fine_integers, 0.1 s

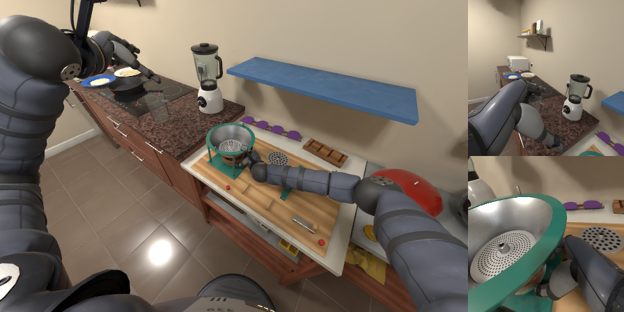R 643 58 909, 33 63 -71, 89 -46 0, 57, tips 13 11 124, 21 83 125, 4 83 125, -10 43 56, -22 42 51. L 536 318 1350, 72 -28 -63, -59 -73 -34, 96, tips 15 12 123, 21 -106 124, 4 -106 125, -13 -107 122, -28 -104 102. Base. Camera 129 13 1483, 68 11 -73, 17 -99 0
64253,5786,90907,-22080,-13343,-9144,5716,1274,1082,12405,2126,8337,12485,430,8260,12541,-990,4293,5612,-2175,4163,5082,53648,31817,135006,-25635,11406,-13290,9600,1504,1196,12309,2111,-10564,12424,400,-10618,12530,-1255,-10691,12154,-2815,-10436,10223,0,0,0

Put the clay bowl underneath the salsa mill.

64355,6100,90969,-22086,-13341,-9152,5631,1574,1183,12505,2160,8359,12464,422,8248,12543,-1013,4237,5593,-2097,4084,5152,53650,31827,134997,-25637,11409,-13288,9600,1502,1195,12310,2112,-10562,12425,400,-10616,12531,-1257,-10692,12153,-2816,-10435,10223,-9,0,3
